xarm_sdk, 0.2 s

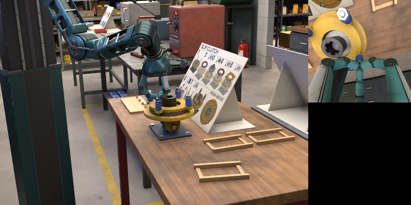R 475 194 146, 1 1 -100, 33 -94 -1, 7, tips 0 -12 135, 10 6 135, -11 6 135. Base. Camera 1456 -641 529, -74 61 -29, 65 76 -4
arm.set_servo_cartesian([474.6, 194.3, 146.2, -179.7, -0.5, 19.5])
arm.set_gripper_position(43)
arm.move_thumb(0.0, -12.0, 134.9)
arm.move_index(10.2, 5.9, 135.0)
arm.move_middle(-10.7, 6.1, 134.9)
base.move(0.0, 0.0, 0.0)

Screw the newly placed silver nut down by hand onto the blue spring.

arm.set_servo_cartesian([473.6, 193.7, 137.3, -180.0, 0.0, -6.6])
arm.set_gripper_position(54)
arm.move_thumb(0.0, -13.3, 136.5)
arm.move_index(11.3, 7.1, 137.1)
arm.move_middle(-11.3, 6.5, 136.9)
